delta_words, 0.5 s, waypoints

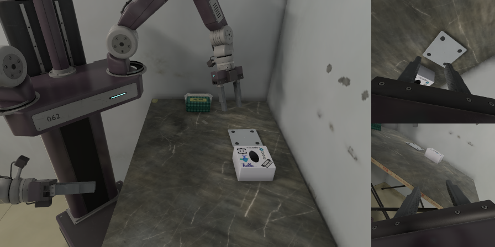R -272 542 493, 95 19 25, 31 -64 -70, 59. L 180 467 839, 19 94 -29, 90 -6 43, 55. Camera 611, 0 55 84, 100 0 0

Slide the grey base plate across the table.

R left 12 down 31 away 17 tipnear 19 ccw 1 tipright 9 close 9 L right 57 down 48 away 8 tipnear 1 ccw 4 tipleft 2 close 7
